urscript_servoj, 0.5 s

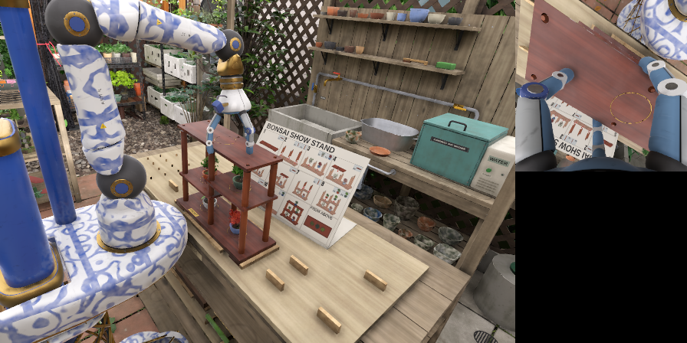R joints 19 -14 11 115 -9 76 -97, 343 -80 318, 1 -21 -98, -1 98 -21, 114, tips 0 -54 149, 65 28 148, -64 28 147. Torso joints 580. Base. Camera -127 -695 640, 60 66 -46, 77 -64 8
servoj([0.3377, -0.2358, 0.1936, 2.0125, -0.1635, 1.3261, -1.6942])
rq_move(51)
set_thumb([0.000, -0.054, 0.149])
set_index([0.065, 0.028, 0.148])
set_middle([-0.064, 0.028, 0.147])
set_torso([0.580])
set_base([0.000, 0.000, 0.0000])

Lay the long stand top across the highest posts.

servoj([0.3359, -0.2333, 0.1911, 2.0314, -0.1611, 1.3050, -1.6923])
rq_move(77)
set_thumb([0.000, -0.053, 0.149])
set_index([0.038, 0.022, 0.150])
set_middle([-0.036, 0.021, 0.149])
set_base([0.000, 0.000, 0.0002])
